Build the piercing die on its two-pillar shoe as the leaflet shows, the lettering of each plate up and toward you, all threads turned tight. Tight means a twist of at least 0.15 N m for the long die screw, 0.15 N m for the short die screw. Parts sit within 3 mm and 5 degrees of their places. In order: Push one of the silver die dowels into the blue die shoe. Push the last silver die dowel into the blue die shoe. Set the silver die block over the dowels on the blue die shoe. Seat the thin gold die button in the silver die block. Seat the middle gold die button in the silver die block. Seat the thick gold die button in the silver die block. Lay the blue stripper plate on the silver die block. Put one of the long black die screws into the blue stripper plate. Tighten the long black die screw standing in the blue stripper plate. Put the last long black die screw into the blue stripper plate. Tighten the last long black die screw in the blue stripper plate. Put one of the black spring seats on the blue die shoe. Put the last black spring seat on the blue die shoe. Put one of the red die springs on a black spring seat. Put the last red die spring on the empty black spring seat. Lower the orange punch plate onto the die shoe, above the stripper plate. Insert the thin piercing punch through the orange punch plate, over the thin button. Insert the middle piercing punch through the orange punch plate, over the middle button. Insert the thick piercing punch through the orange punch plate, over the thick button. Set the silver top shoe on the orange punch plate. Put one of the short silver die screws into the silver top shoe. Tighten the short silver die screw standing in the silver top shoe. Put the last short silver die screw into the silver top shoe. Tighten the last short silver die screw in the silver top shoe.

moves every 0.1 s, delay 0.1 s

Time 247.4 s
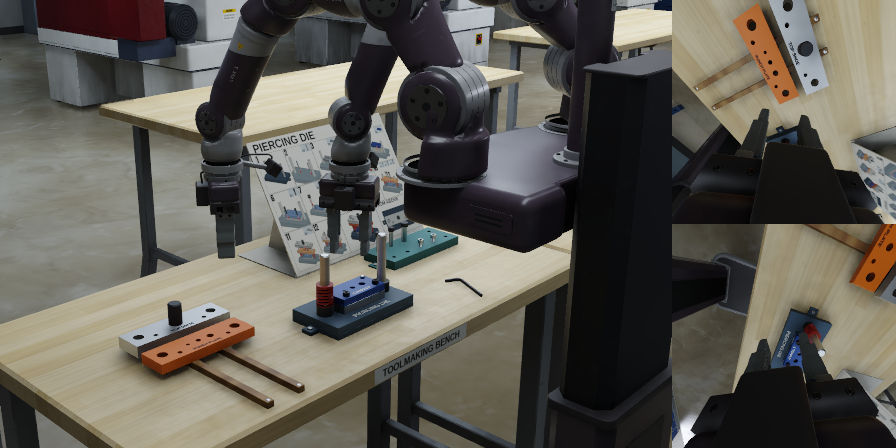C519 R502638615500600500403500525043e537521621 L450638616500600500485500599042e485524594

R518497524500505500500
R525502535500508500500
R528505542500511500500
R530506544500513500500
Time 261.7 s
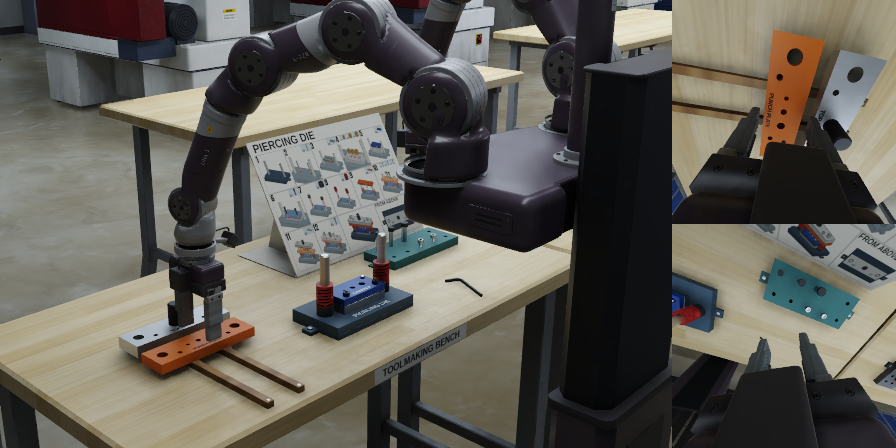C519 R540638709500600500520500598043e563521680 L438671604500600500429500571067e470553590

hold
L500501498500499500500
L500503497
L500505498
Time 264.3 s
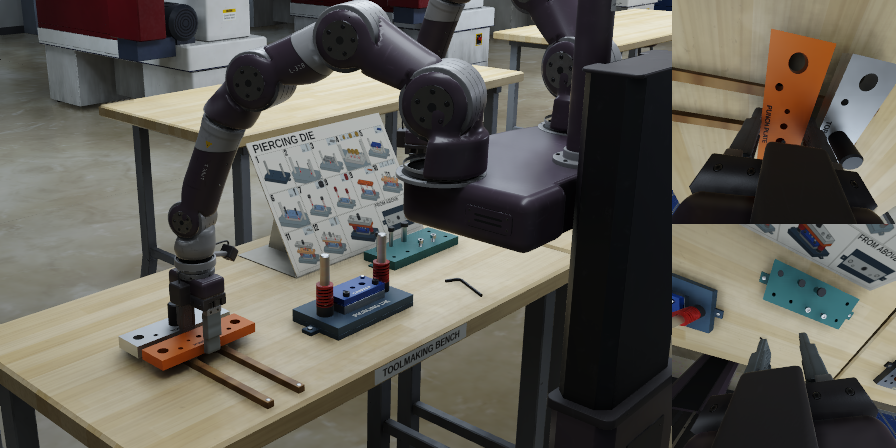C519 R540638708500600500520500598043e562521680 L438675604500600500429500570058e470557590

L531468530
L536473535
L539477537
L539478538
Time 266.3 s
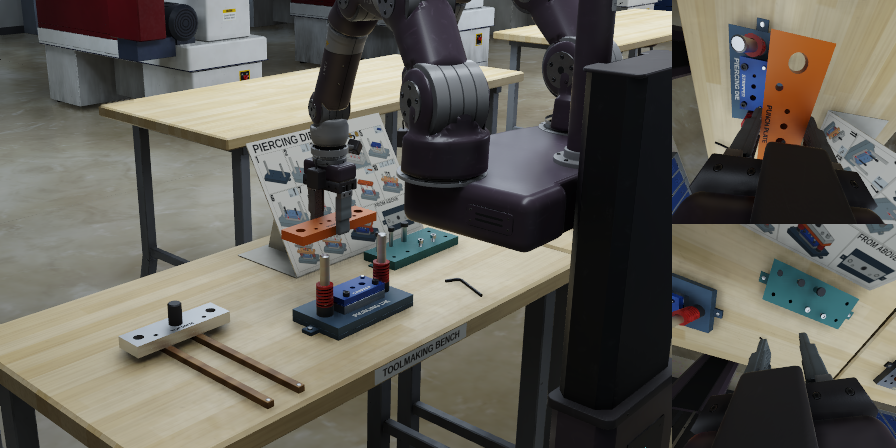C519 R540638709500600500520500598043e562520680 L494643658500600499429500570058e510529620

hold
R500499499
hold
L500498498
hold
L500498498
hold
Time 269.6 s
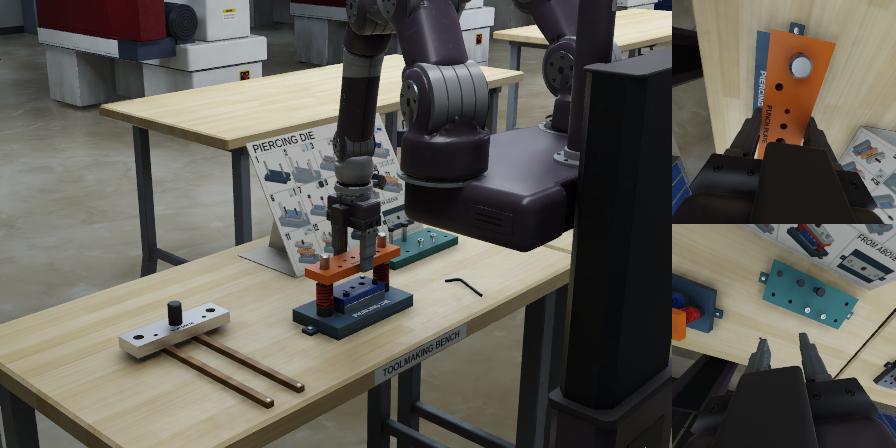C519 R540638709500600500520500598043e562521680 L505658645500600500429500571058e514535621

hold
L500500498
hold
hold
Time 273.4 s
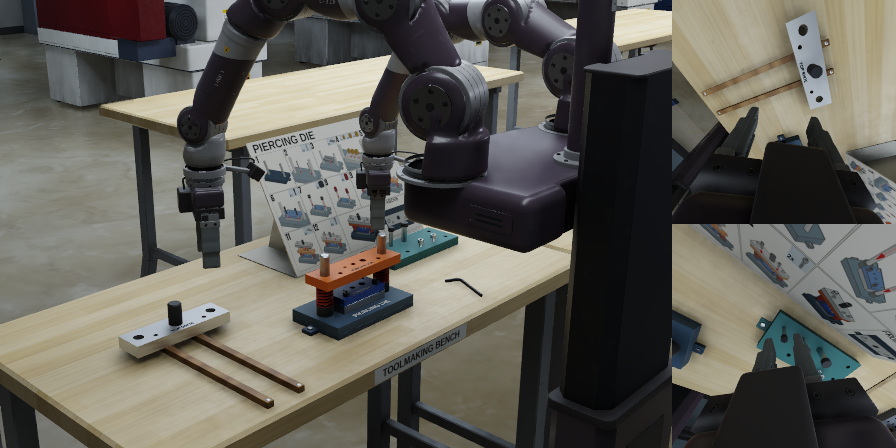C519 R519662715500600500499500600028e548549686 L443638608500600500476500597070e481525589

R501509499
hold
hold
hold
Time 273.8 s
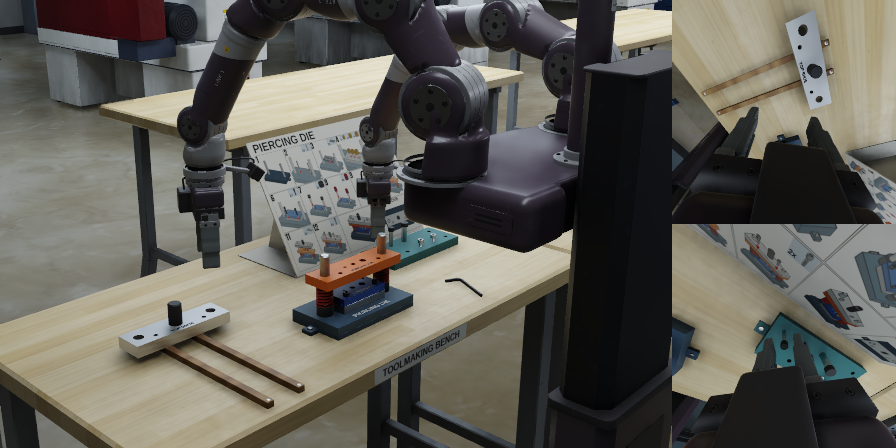C519 R519666716500600500499500600028e548553686 L443639609500600500476500597070e481525589

R501500500500500500473
R501500500
hold
hold
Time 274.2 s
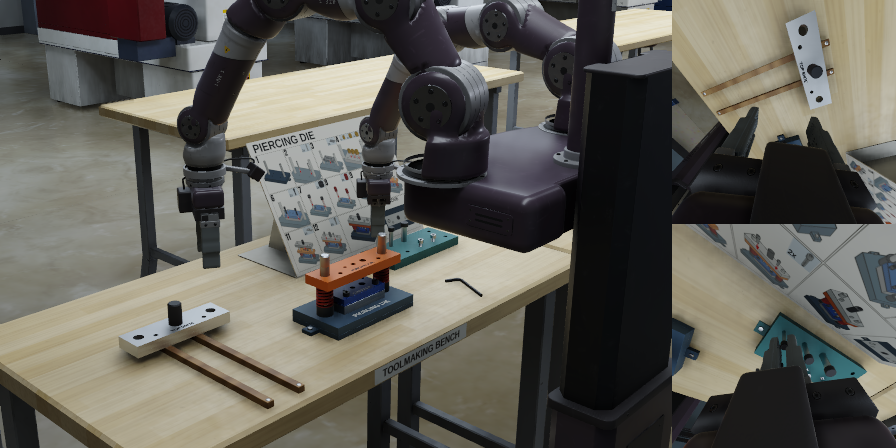C519 R519666716500600500499500600010e548553686 L443639608500600500476500597070e481525589

hold
hold
R501491499
R501483499
R501477499
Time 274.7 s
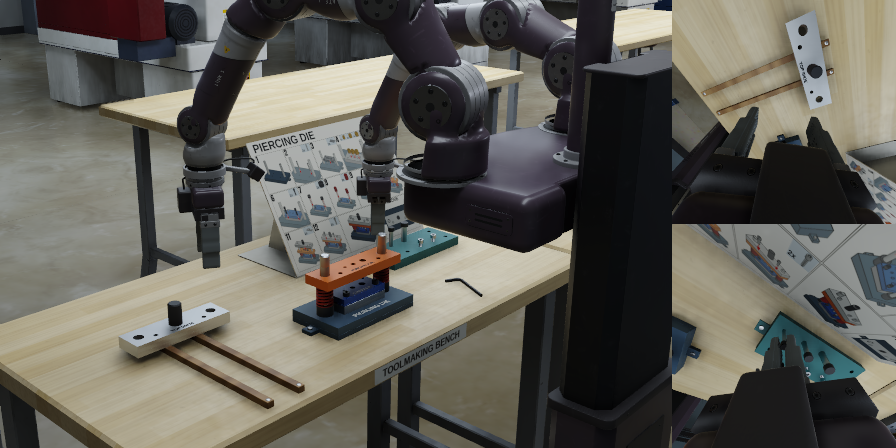C519 R519664716500600500499500600010e548552686 L443639609500600500476500597070e481525589

R501473497500499500500
R498471489500497500500
R495472478499494500500
R492476465499491500500
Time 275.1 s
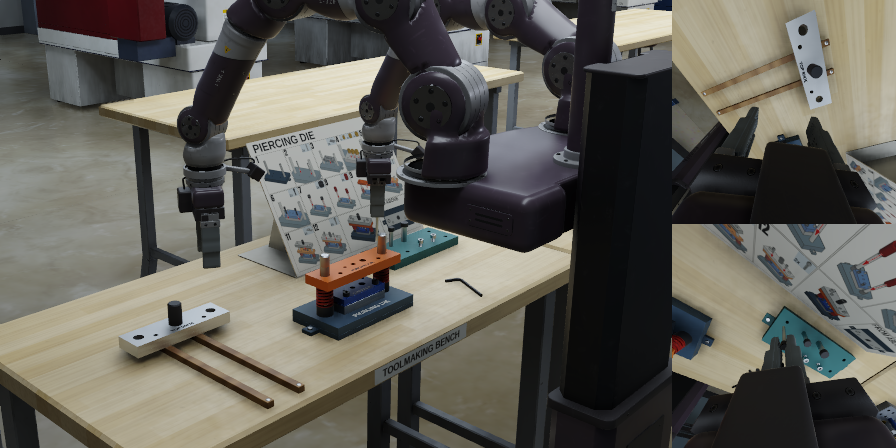C519 R518653712500600501496499600010e549542683 L443639609500600500476500597070e481525589

R490480455500488499500
R489483451500486499500
R489485450499484500500
R489486450499483500500 L501499500
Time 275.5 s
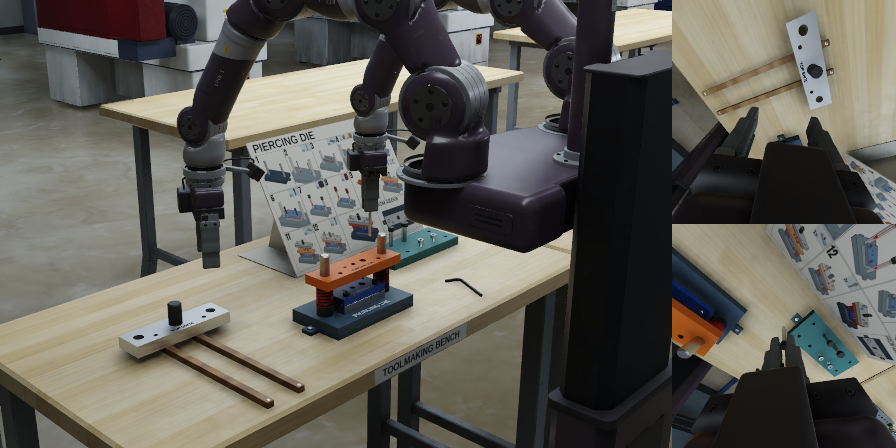C519 R513645694500600501477499597010e545530673 L443639608500600500476500597070e481525589

R489486450499482500500
R490487450499482500500
R489487450499482500500
R489486450499483500500
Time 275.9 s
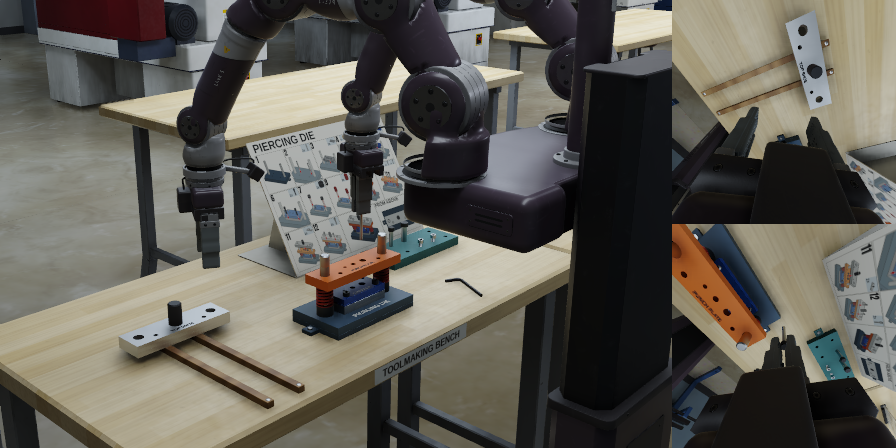C519 R508639673500600501453499588010e542523659 L443639609500600500476500597070e481525590

R489486450499484500500
R489488450499486500500
R489491452499488500500
R491499461499491500500
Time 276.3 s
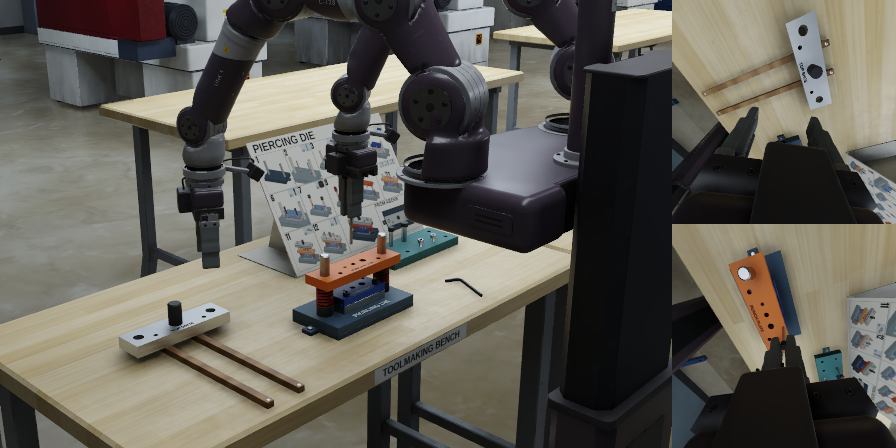C519 R503634651500600501435499576010e540518645 L443639608500600500476500597070e481525590

R494507471499494500500
R497511484499497500500
R500510495
R501507500500499501500
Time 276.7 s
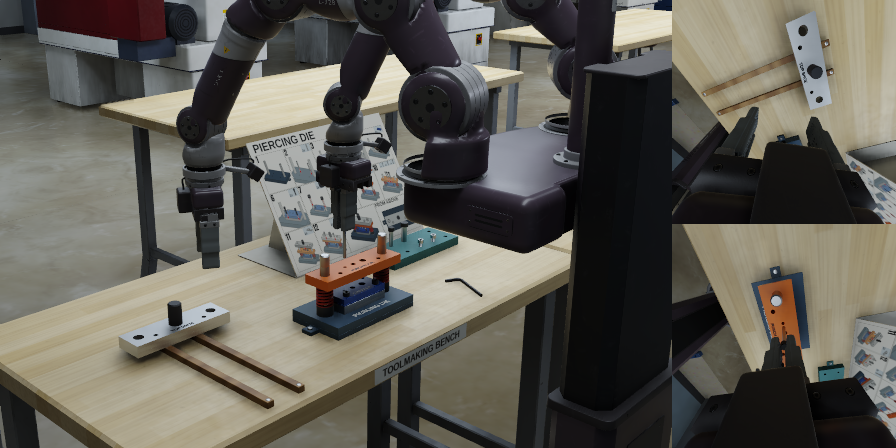C519 R500637641501600500429500570010e537520637 L443639608500600500476500597070e481525590

R501504500
R502502499
hold
hold
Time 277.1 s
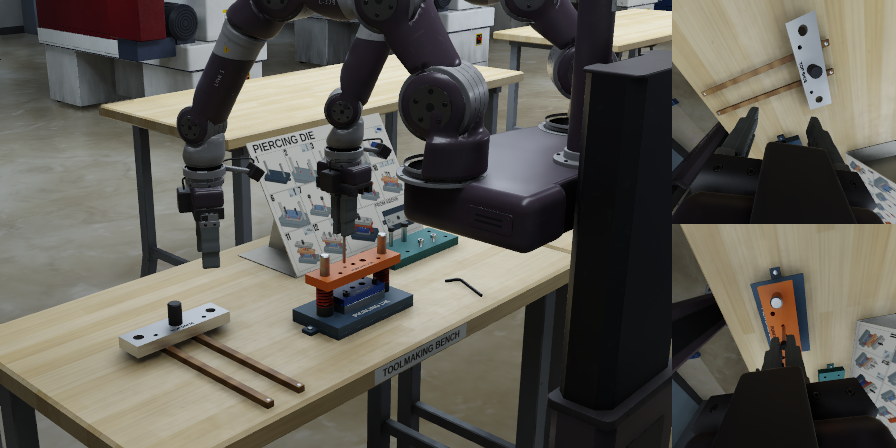C519 R500639641500600500428500570010e536522637 L443639608500600500476500597070e481525590

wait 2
R502501500
R503503499
R503503499501500500500
R502502500
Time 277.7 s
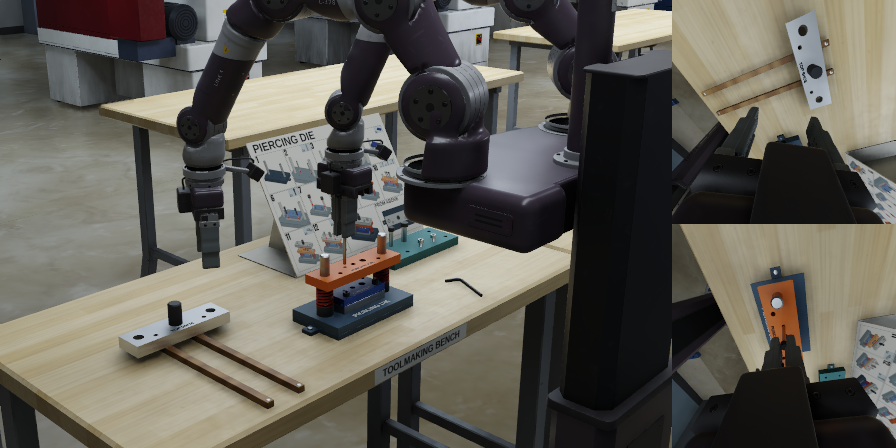C519 R500640641500600500428500570010e536523637 L443639609500600500476500597070e481525590

R501502500
R501503500
R502503500
R502503500
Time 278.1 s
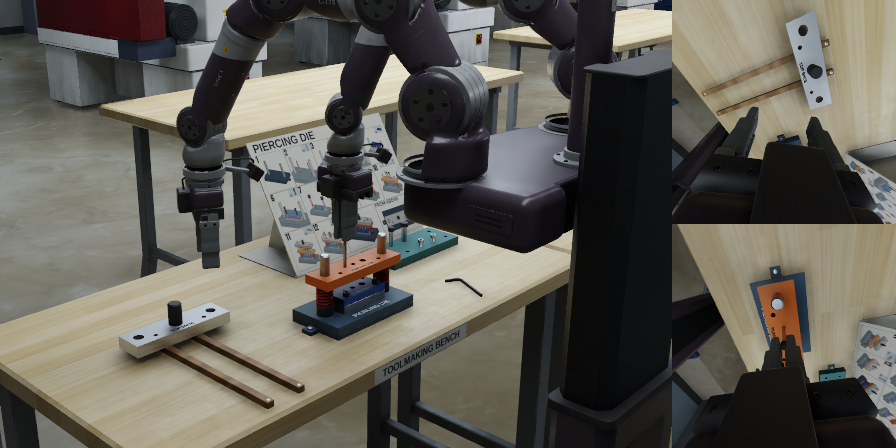C519 R500641641500600501428499570010e536524637 L443639608500600500476500597070e481525590

hold
hold
hold
R502505500
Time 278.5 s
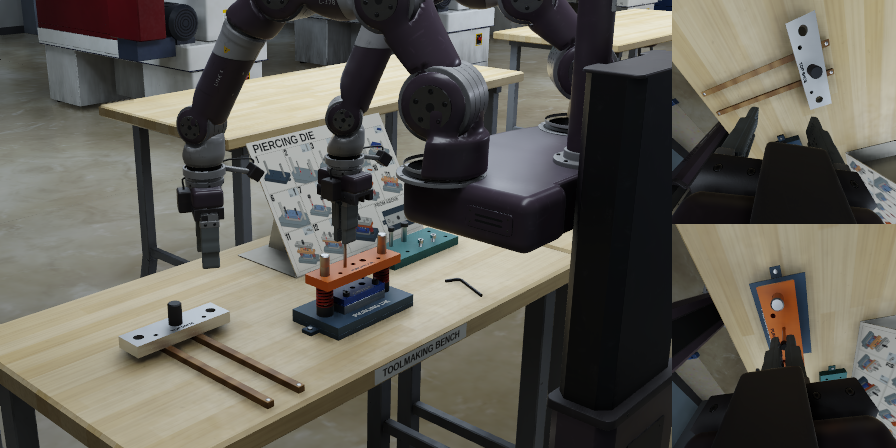C519 R500642641500600501428499570010e535525637 L443639608500600500476500597070e481525590

R502512500
R502517500
R501519500
R501517500
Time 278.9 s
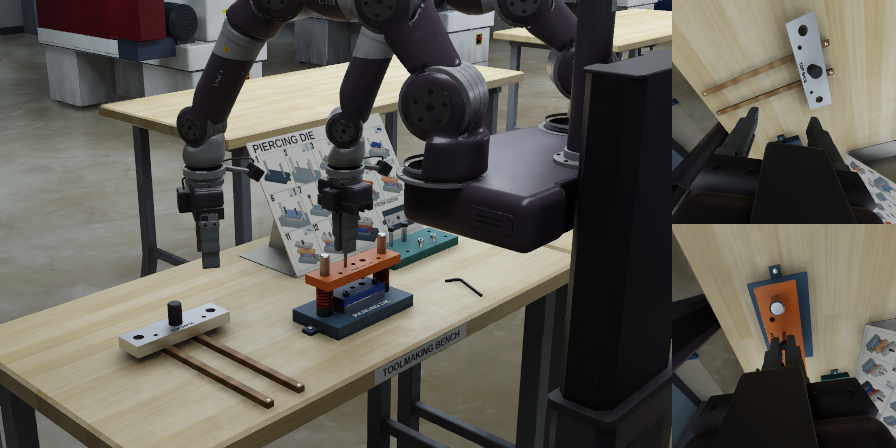C519 R501648641500600501428499570010e533528637 L443639608500600500476500597070e481525590

R501515500
R502512500
R502508500
R502504500
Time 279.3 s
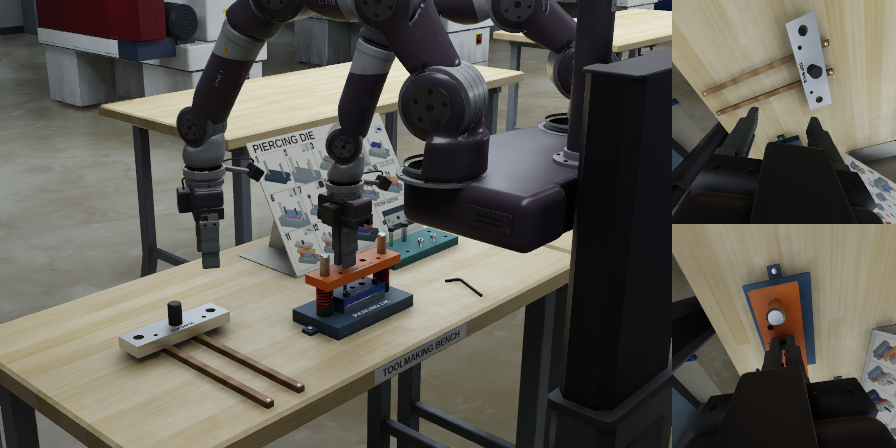C519 R500654641500600501428499570010e531534637 L443639608500600500476500597070e481525590

hold
hold
R502501500499500500510
R502501500499500500509
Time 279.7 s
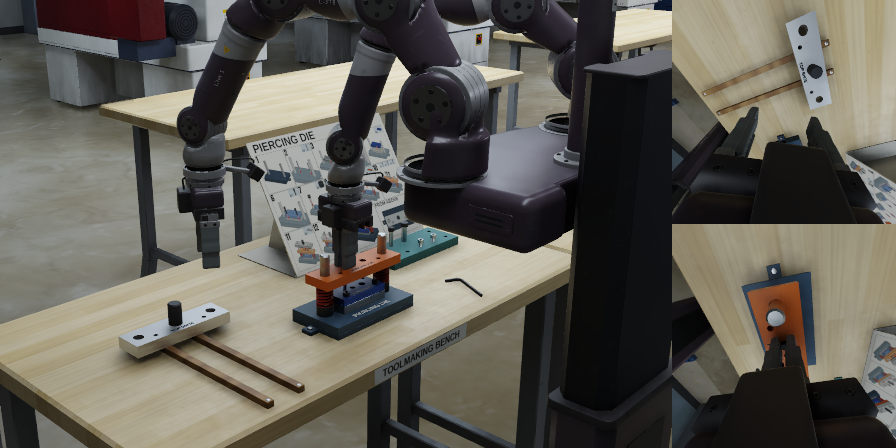C519 R500655641500600501428499570015e531535637 L443639608500600500476500597070e481525590

R501498500500500500500
R501491501
R502484503
R505481512500503500500
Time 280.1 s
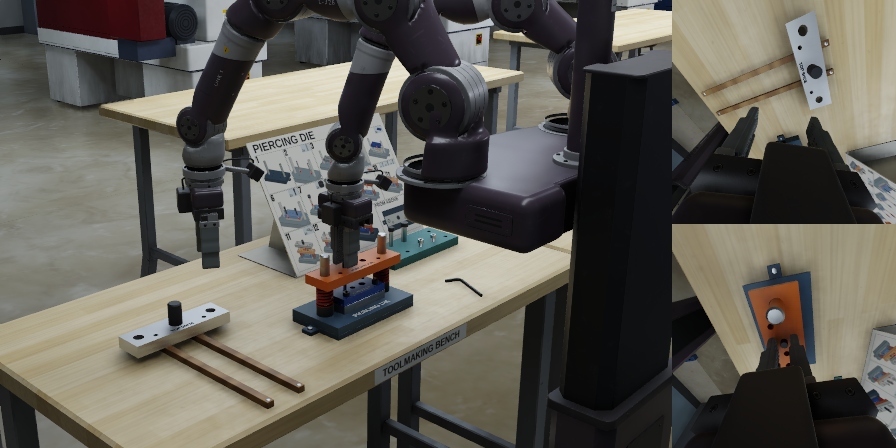C519 R500653641500600501428499570019e531534638 L443639608500600500476500597070e481525590

R509482524500505500500
R513489538500508500500
R517497548500511500500
R518502553500513500500
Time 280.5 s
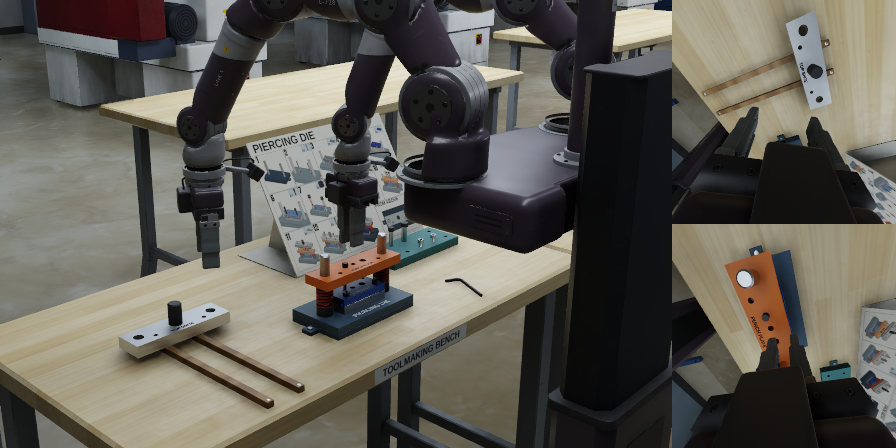C519 R504647653500600501435500576019e535528644 L443639608500600500476500597070e481525590

R518504553500515500500
R518505553500517500500
R518504553501517500512
R519504553501517499500
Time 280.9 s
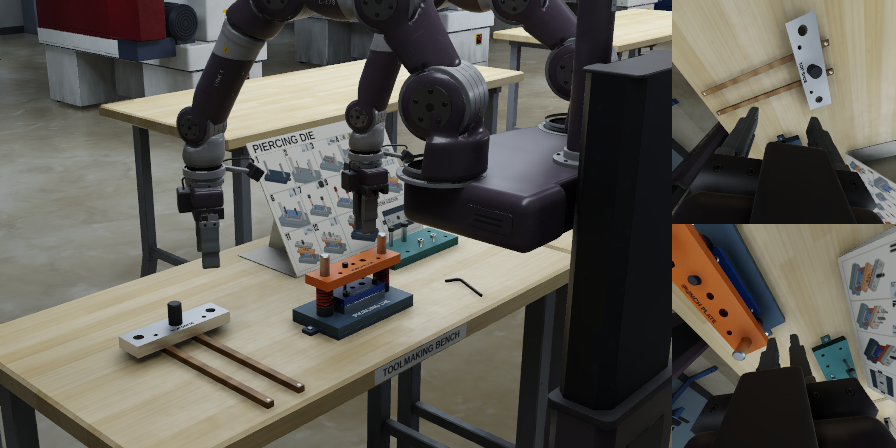C519 R512649676500600499454500589019e540529660 L443639609500600500476500597070e481525590

R518504553501517499500
R518504554501517500500
R518504554501517500500
R518506553501515500500
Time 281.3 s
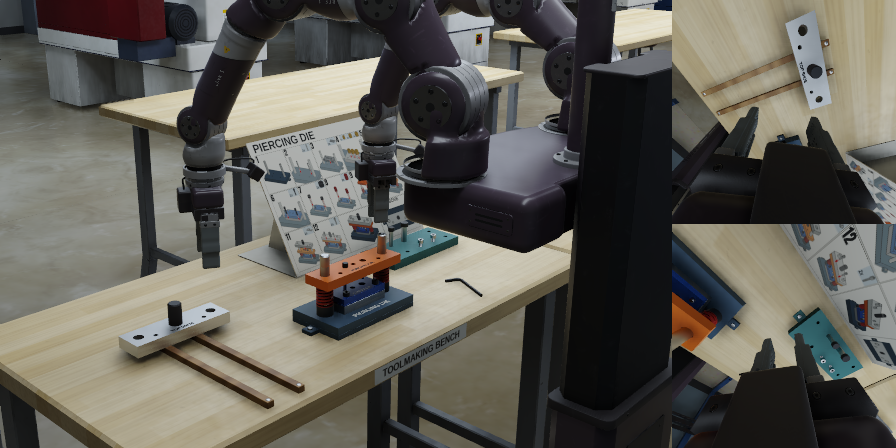C519 R519651699500600499478501597031e546533675 L443639609500600500476500597070e481525589

R517507551501513500500
R515513545501511500500
R512518536501508500500
R507517521501504500500
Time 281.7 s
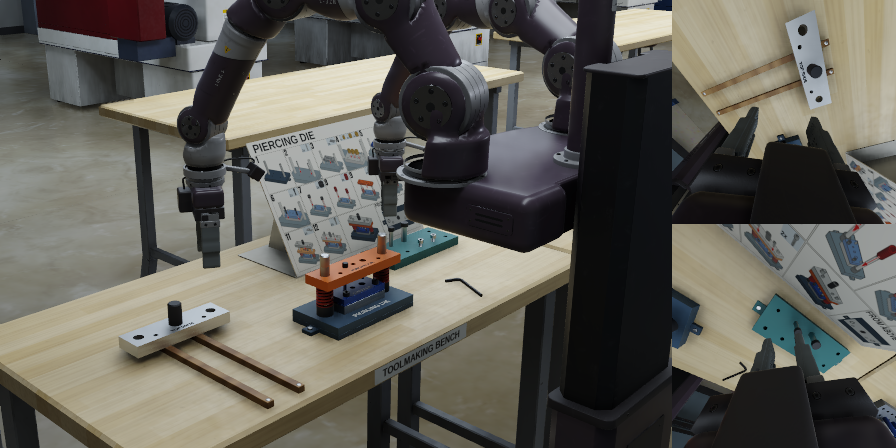C519 R526656720500600499496501600031e553541687 L443638609500600500476500597070e481525589

R503513507501502500500
R500508500
R500505499
hold
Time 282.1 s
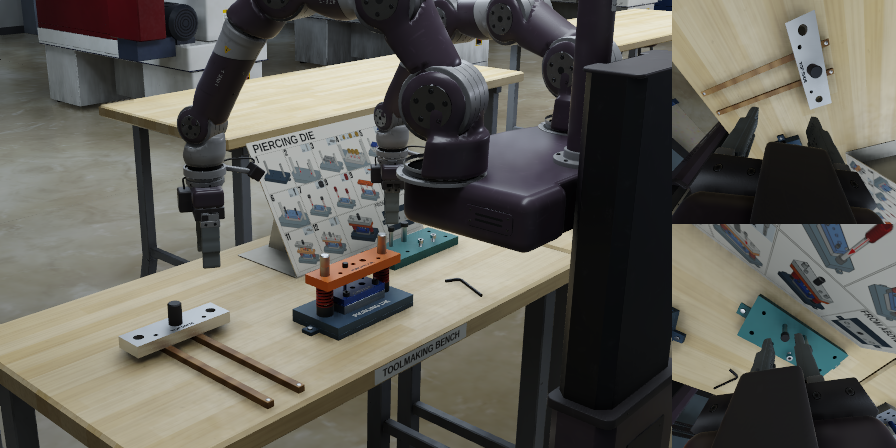C519 R527661723500600500499500600031e554548690 L443639609500600500476500597070e481525589

R501501500
hold
hold
hold
hold
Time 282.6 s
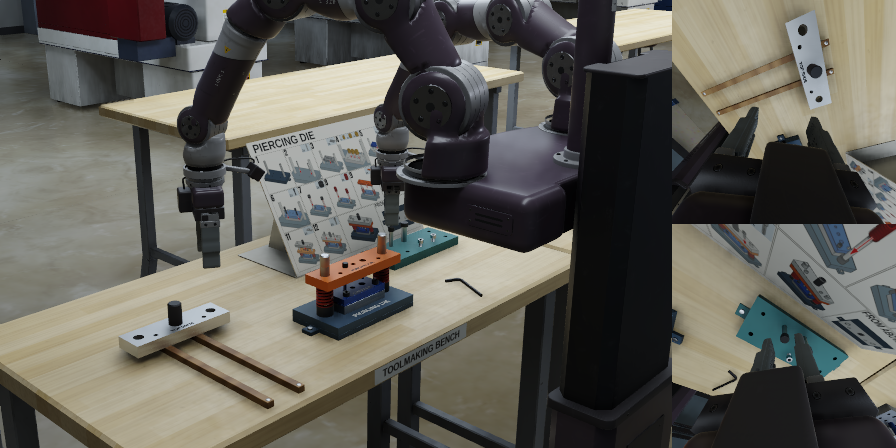C519 R527661723500600500498500600031e554549690 L443639609500600500476500597070e481525589

hold
hold
R500499499
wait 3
R501504500
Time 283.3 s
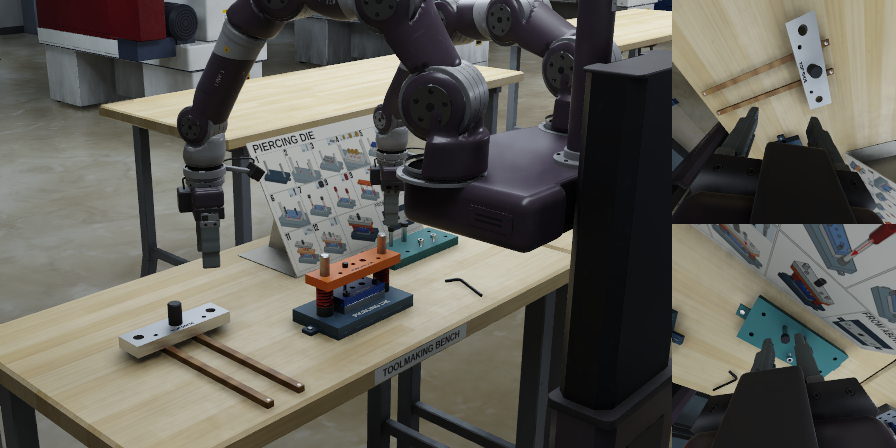C519 R527661723500600500498500600031e554549690 L443639609500600500476500597070e481525589

R501510500
R501511500
R501509500
R501504500
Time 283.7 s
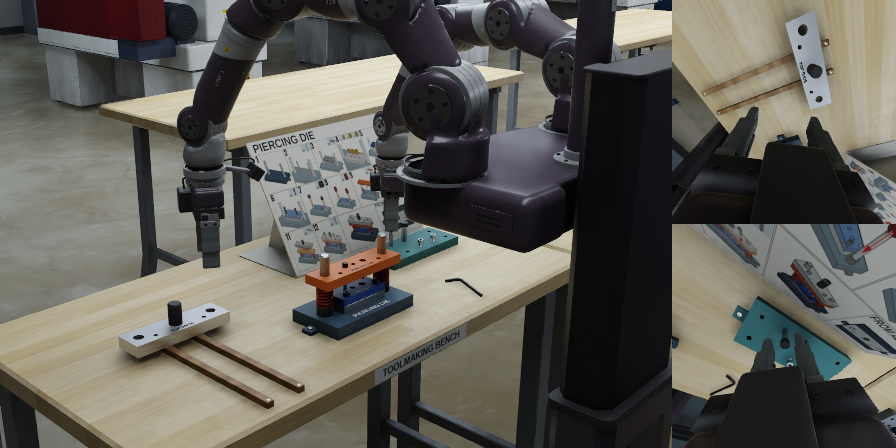C519 R527665724500600500498500600031e553553690 L443639609500600500476500597070e481525589

hold
hold
R501499499500500500470
R501499499
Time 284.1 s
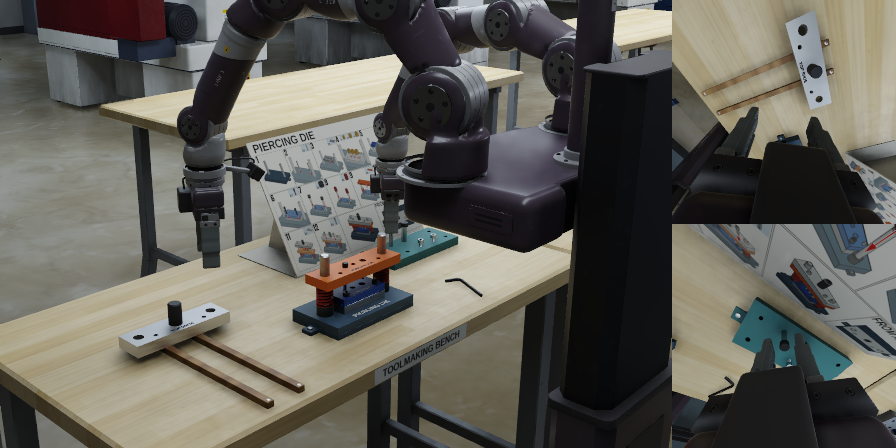C519 R527666724500600500498500600031e553554691 L443639609500600500476500597070e481525589

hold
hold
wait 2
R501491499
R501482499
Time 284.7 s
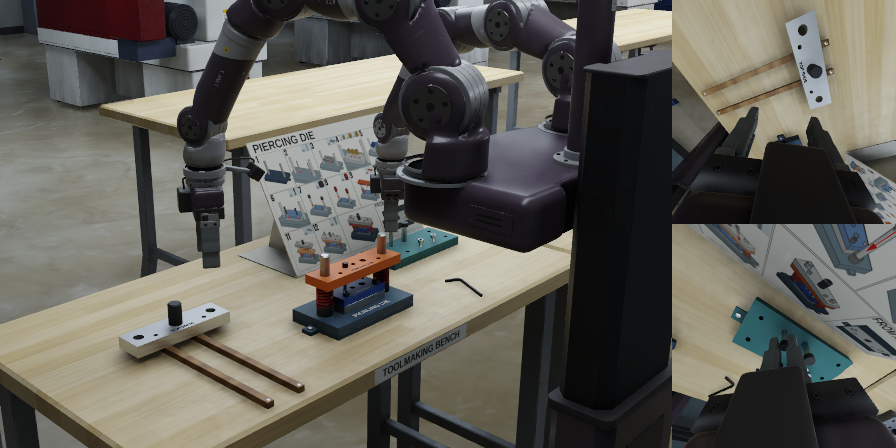C519 R527666723500600500498500600012e553554691 L443639609500600500476500597070e481525589

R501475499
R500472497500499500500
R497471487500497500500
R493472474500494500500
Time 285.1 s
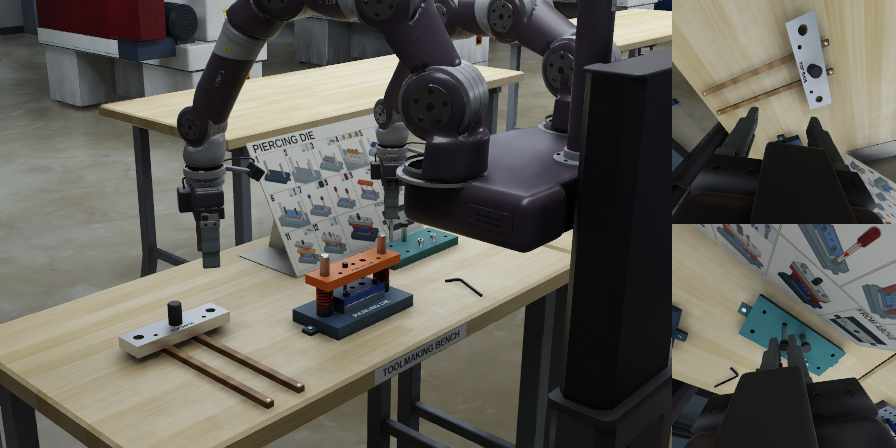C519 R527657723500600500498500600014e554545689 L443639609500600500476500597070e481525589

R490476461499491500500
R488481452499488500500
R487484448499486500500
R486486448499484500500
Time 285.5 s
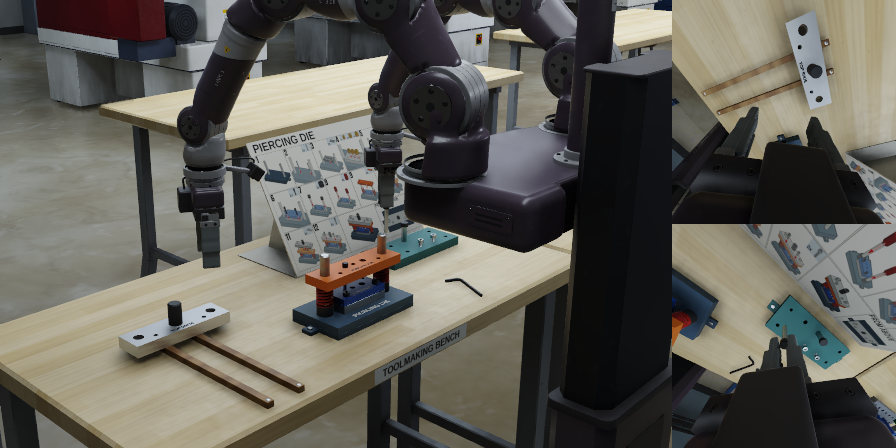C519 R522647708500600501485499599012e551532680 L443639609500600500476500597070e481525589

R486487449499483500500
R487487448499483500500
R487486448499483500500
R487486448499482500500
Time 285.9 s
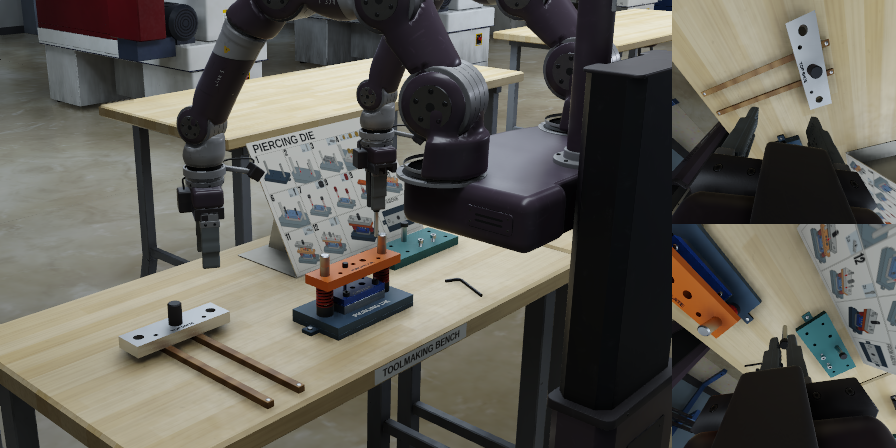C519 R516641686500600501462499593012e546524666 L443639609500600500476500597070e481525590

R487487448499483500500
R487487448499484500500
R487488448499485500500
R487490450499487500500
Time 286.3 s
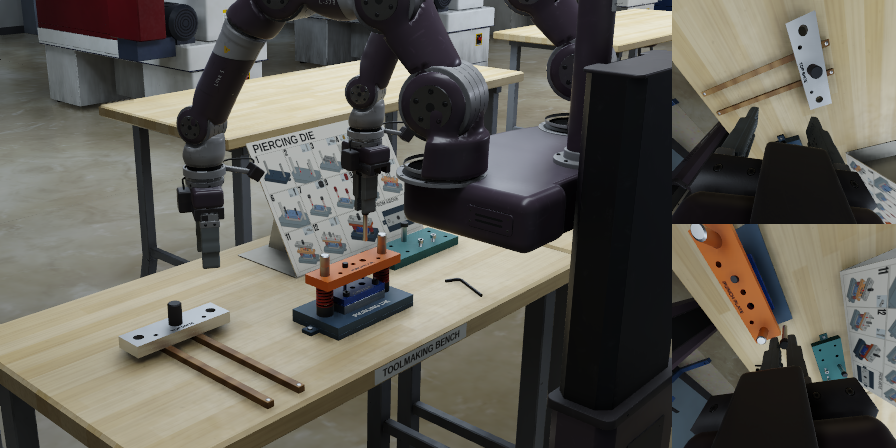C519 R510636664500600501440500580012e543518652 L443639608500600500476500597070e481525590

R489498458499491500500
R492506469499494500500
R496511482
R499512493500498501500
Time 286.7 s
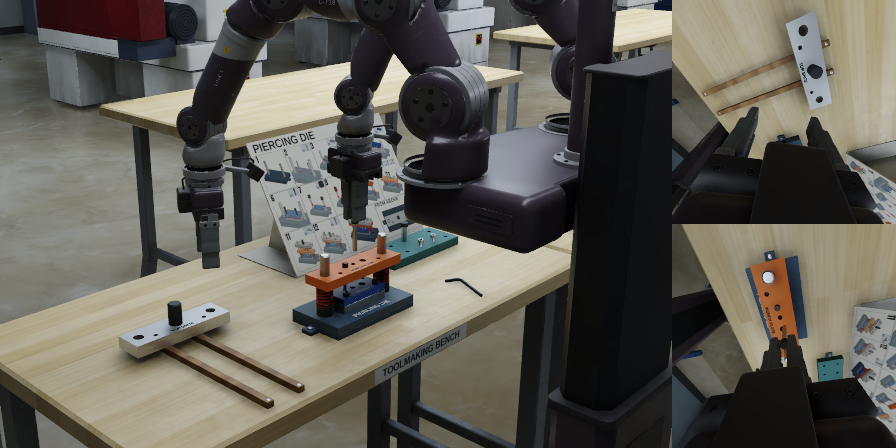C519 R505635646500600500429500571012e540518641 L443639608500600500476500597070e481525590

R501508499500499501500
R502504500
R501502500
hold
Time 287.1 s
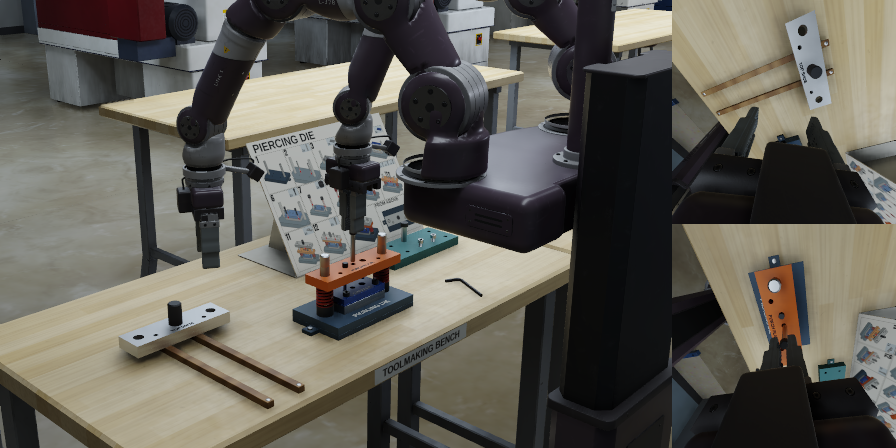C519 R504639645500600500428500570012e539521640 L443639609500600500476500597070e481525590

hold
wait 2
R502499500
hold
R503499500
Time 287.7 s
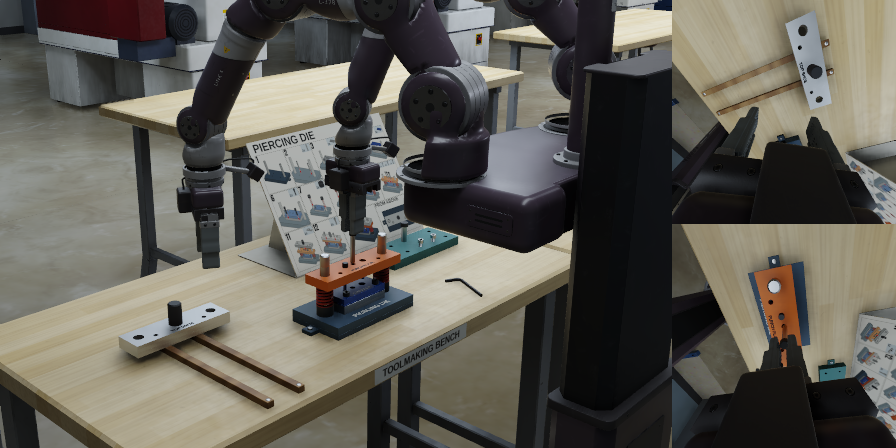C519 R504639645500600500428500570012e538521640 L443639608500600500476500597070e481525590

hold
hold
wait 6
R500500500499500499500
R499501499498500498500
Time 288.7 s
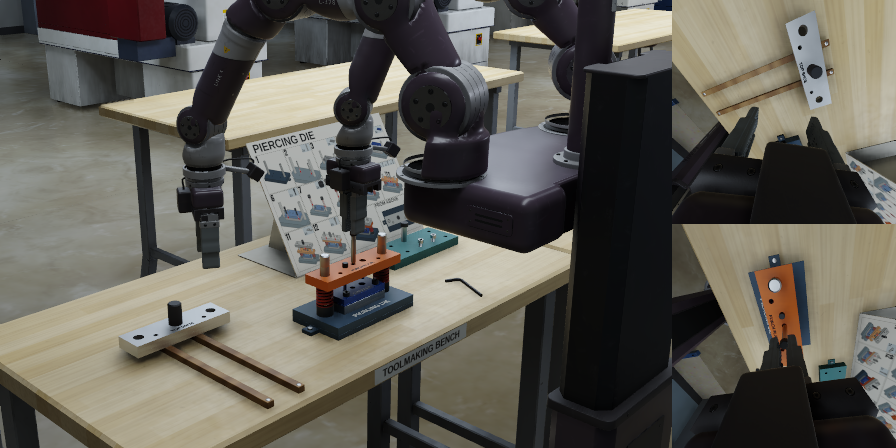C519 R504639645500600500428500570012e538521640 L443639608500600500476500597070e481525590

R500501499
R501502500
R502502500
R502503500
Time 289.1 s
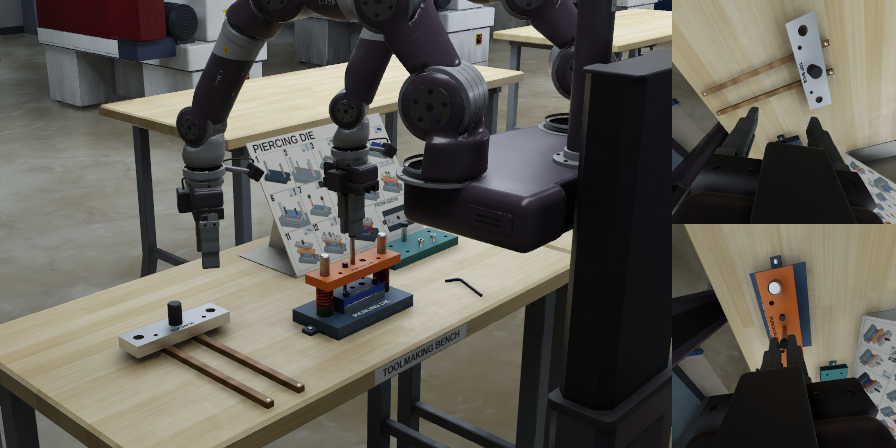C519 R504640644502600498428503570012e537522640 L443639609500600500476500597070e481525590

R501503500
R501503500
hold
hold
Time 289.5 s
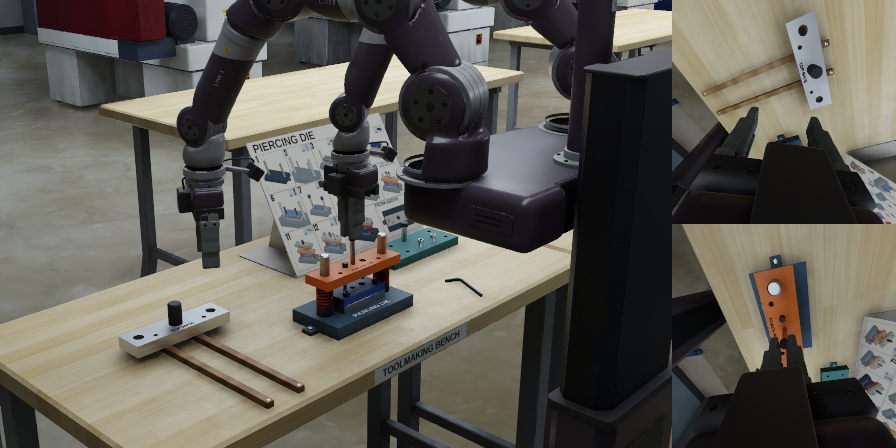C519 R504641644502600498428502570012e537524640 L443639608500600500476500597070e481525590

hold
R502505500
R501512501
R501517501
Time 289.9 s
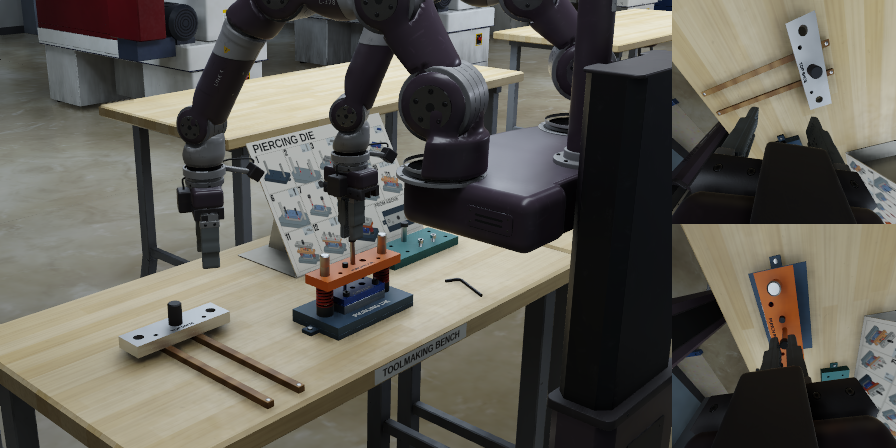C519 R504643644502600498428502570012e536525640 L443639608500600500476500597070e481525590

R501519500
R501517500
R502515500
R502512500
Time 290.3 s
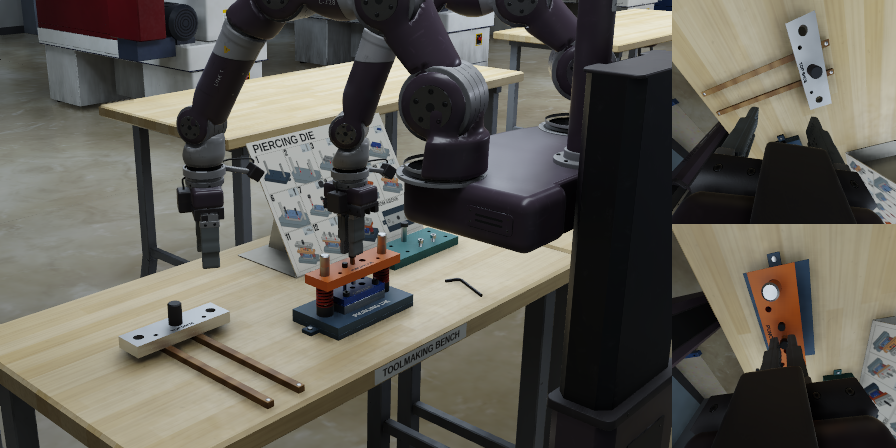C519 R504650644502600498428503570012e533531641 L443639609500600500476500597070e481525590

R502510500
R502511500
hold
hold
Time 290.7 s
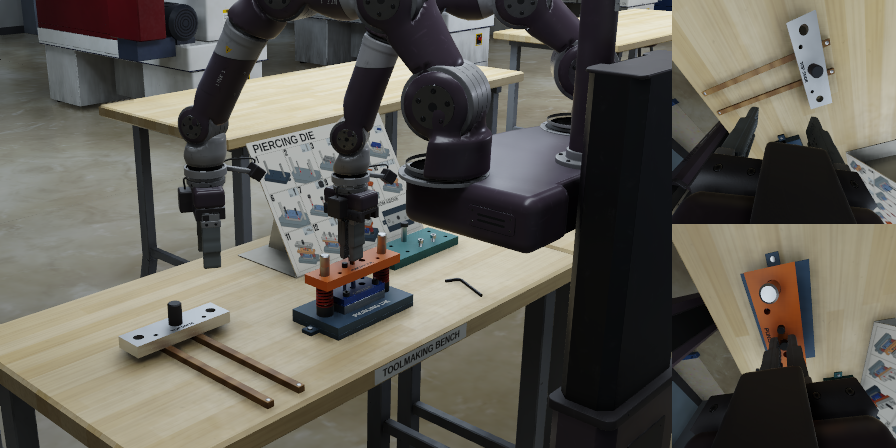C519 R504652645501600499428502570013e533533641 L443638608500600500476500597070e480525590

hold
R502502500
R502497500
R502490500
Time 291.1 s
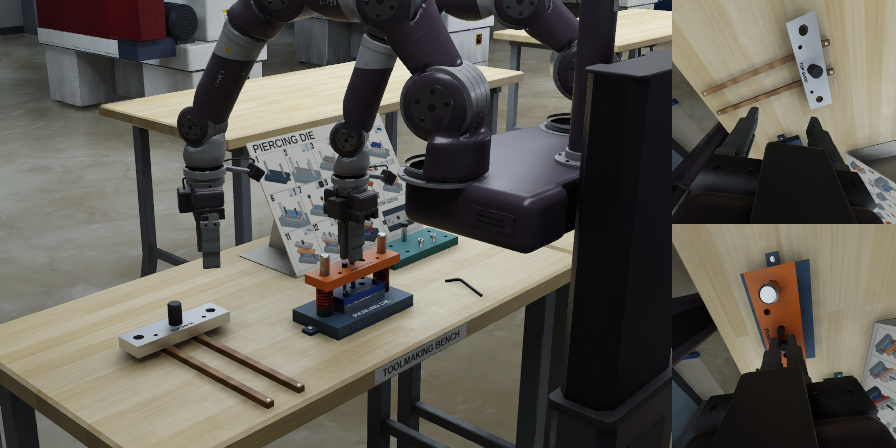C519 R503653645501600499428502570012e533533641 L443639608500600500476500597070e480525590

R502484500
R503482500
R503482500
R502483500
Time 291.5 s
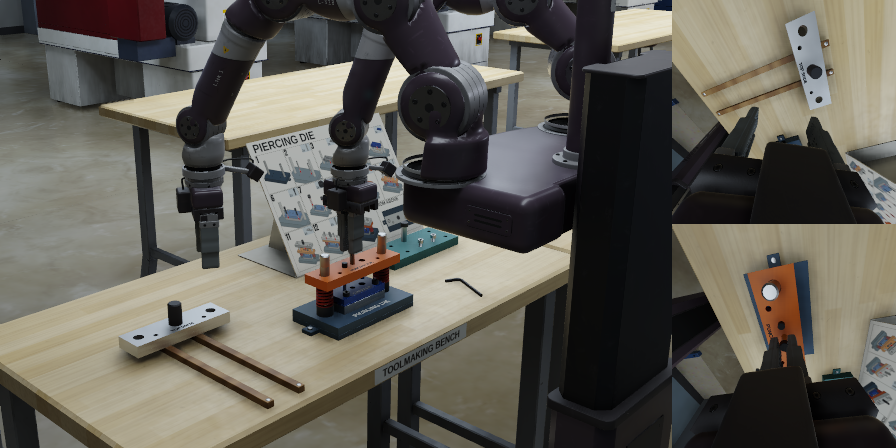C519 R503647645501600498428502570012e535528641 L443639608500600500476500597070e481525590

R501484500
R501487500
R501489499
R501493499
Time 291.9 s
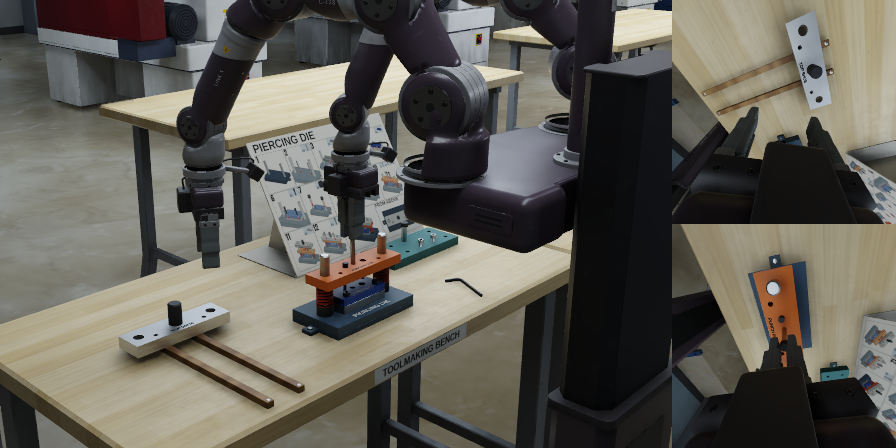C519 R504641645502600498428502570012e537523641 L443639609500600500476500597070e481525590

R501496500
hold
R502498500
hold
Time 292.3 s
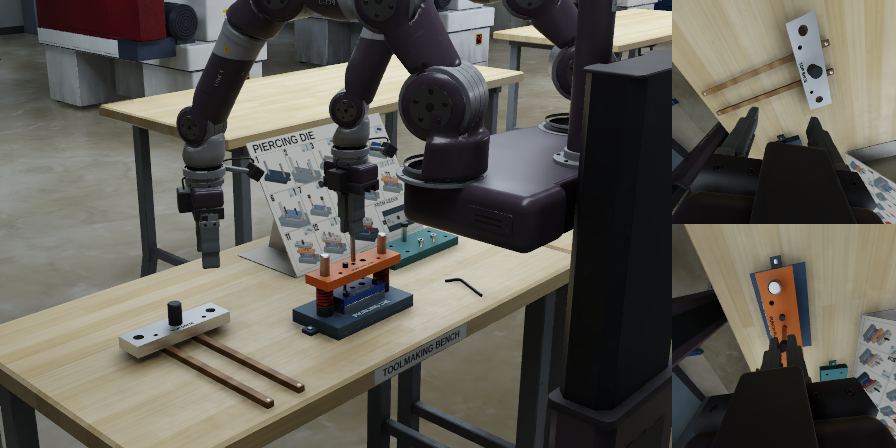C519 R504639644502600498428502570012e538522640 L443639608500600500476500597070e481525590

R501499500
hold
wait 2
R503500500500501501500
R503501501501501503500
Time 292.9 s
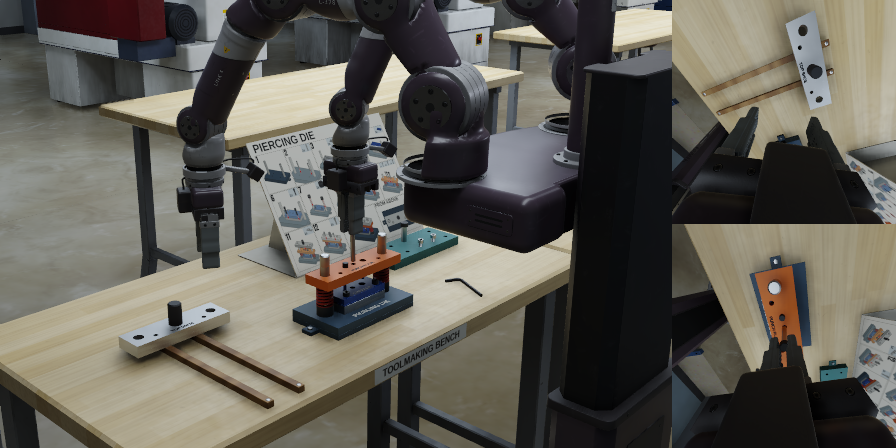C519 R504639644502600498428502570012e538522640 L443639608500600500476500597070e481525590

R503501501
R502501500
R501502500
R501503500
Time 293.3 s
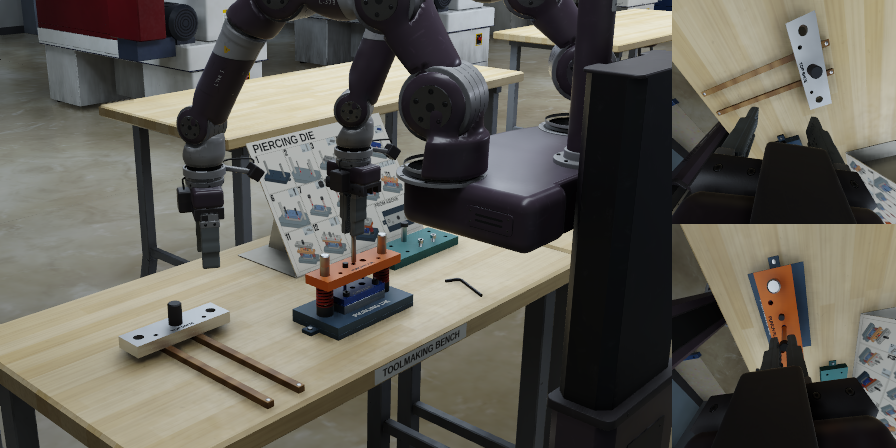C519 R504640645499600499429500570012e538522640 L443639608500600500476500597070e481525590

R502503500
R502503500
hold
R502500500
